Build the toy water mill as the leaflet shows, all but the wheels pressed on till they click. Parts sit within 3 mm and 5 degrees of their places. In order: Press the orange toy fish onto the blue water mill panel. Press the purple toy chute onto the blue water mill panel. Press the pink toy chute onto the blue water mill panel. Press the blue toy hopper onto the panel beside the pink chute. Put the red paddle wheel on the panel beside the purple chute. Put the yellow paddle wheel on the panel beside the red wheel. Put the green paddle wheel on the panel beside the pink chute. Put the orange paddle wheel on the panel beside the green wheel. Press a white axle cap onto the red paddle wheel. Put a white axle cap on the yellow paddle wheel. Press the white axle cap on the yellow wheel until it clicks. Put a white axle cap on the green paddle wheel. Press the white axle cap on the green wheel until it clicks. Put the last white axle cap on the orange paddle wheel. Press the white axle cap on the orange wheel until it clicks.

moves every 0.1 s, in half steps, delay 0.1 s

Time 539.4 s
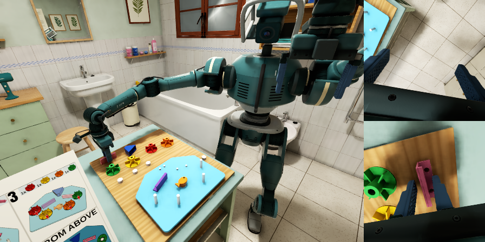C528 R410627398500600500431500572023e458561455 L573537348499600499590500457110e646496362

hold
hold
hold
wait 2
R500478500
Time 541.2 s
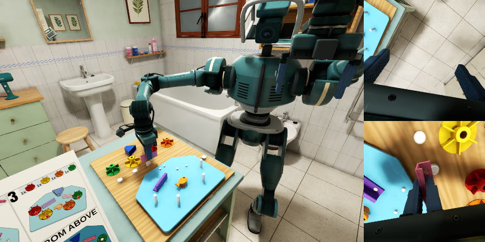C528 R463615384500600500449500586008e457558459 L573537348499600499590500457110e646496363

R614504469500514500500
R599508474500510500500e510502445
R578512480500508498500
R548518487
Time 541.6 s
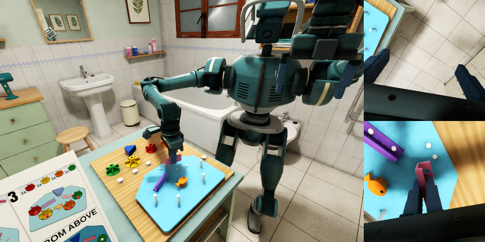C528 R487616378499600500458500591008e459560447 L573537348499600499590500457110e646496363

R523524494
R506516499500500500500
R500506498
hold
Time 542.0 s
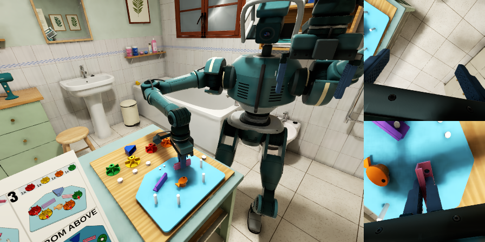C528 R494620376500600500460500592008e460562443 L573537348499600499590500457110e646496363

R500500500
hold
R500500500
R500502500500502500500
R500508500
R500510500
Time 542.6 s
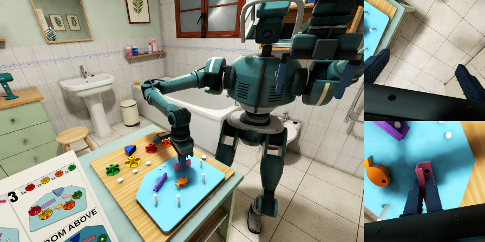C528 R494620376500600500460500592008e460562443 L573537348499600499590500457110e646496363

R500514500
R500516500
R500528500
R500536500
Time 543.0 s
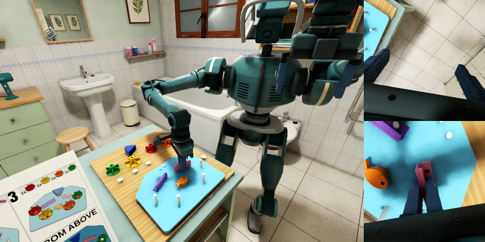C528 R494621376500600500460500592008e461562443 L574537349499600499590500457110e646496363

R500538500
R500536500
R500520500
R500506500
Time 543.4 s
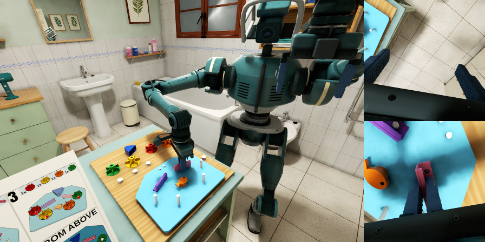C528 R494621376499600501460499592008e461562442 L574537349499600499590500457110e646496362

R500496500
hold
R500494500
hold
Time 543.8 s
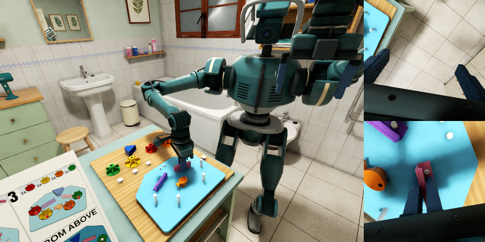C528 R494622376500600500460500592008e461563443 L574537348499600499590500457110e646496363

hold
hold
R500504500
R500510500500500500516
R500508500
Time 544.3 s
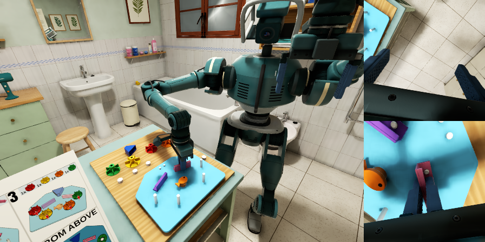C528 R494622376500600500460500592008e461563443 L573537348499600499590500457110e646496363

R500504500
hold
R500500502
R500480502
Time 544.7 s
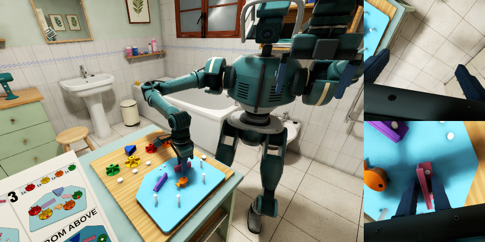C528 R494623376500600500460501592024e461563443 L573537348499600499590500457110e646496363

R496456504500498500532
R470446517500492500500
R438452534500484500500
R411468549500474500500
